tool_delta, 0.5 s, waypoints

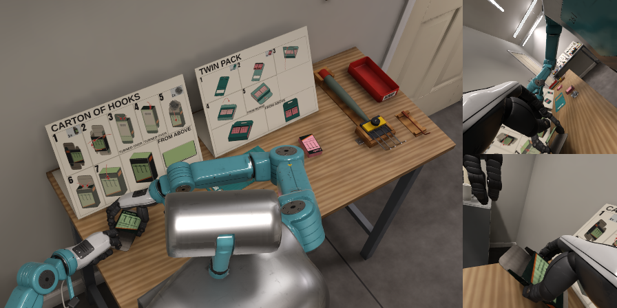R -146 1483 874, -19 91 -36, -97 -11 22, 58, tips 15 11 124, 22 83 126, 4 84 125. L -163 1374 750, 33 83 45, -61 55 -57, 8, tips 15 -35 124, 21 -58 126, 4 -58 125. Base. Camera 1567, 7 79 61, 100 -9 0

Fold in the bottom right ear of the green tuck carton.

R522500483486522531486t502530494i499479497m500487497 L501497517504503494501t500500500i500500500m500500500 B500500500
